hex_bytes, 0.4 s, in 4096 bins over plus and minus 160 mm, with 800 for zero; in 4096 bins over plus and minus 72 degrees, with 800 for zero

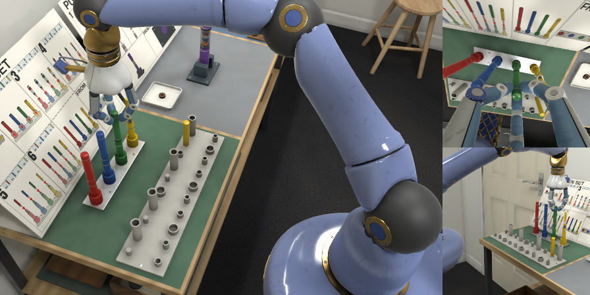R -180 635 631, 0 100 0, 59 0 81, 13, tips 0 -14 146, 14 7 146, -12 8 146. Base. Camera 801, 6 75 66, 100 -7 0

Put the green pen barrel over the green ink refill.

7FB8077FD8008043C2D9D8007C08048368268067D3826801800800800
